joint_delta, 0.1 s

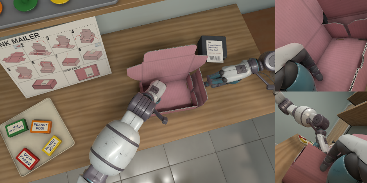R joints 85 45 -45 79 126 -69 -69, 806 -180 105, 6 56 -83, 10 82 56, 25, tips 22 25 153, 22 88 154, 9 55 91. L joints 101 37 -73 90 69 -57 8, 841 54 24, 1 -1 -100, -72 70 -1, 16, tips 21 -33 154, 22 -85 156, 9 -54 93. Torso joints 383. Camera 619 225 1007, 26 -10 -96, -29 -96 2

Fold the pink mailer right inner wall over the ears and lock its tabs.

R496483494504506529499504t500498500i500505500m500500502 L494499496496496505498499t501501500i500504499m500500500 T499
